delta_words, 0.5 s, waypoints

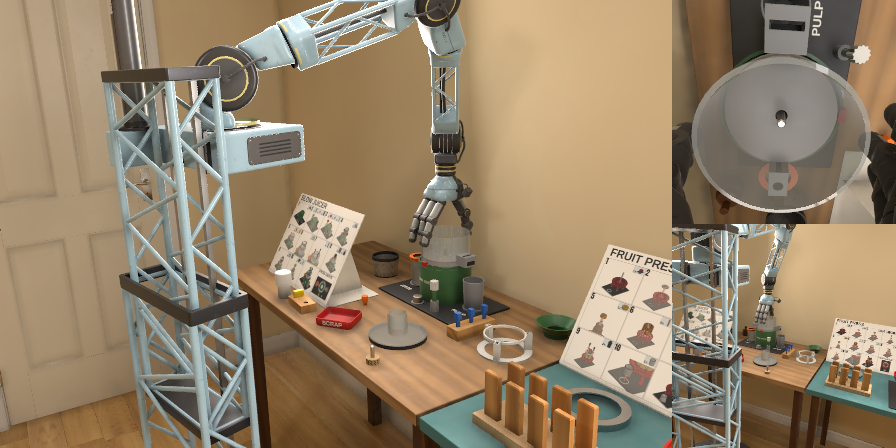R 299 503 1744, -1 100 -2, -87 -2 -49, 142, tips 0 -86 176, 30 95 176, 0 80 179, -30 94 176. Camera 707, -1 25 97, 100 5 0

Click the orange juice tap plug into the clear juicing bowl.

R right 0 tipaway 0 open 10t500494500i500525485m500508500r500526485
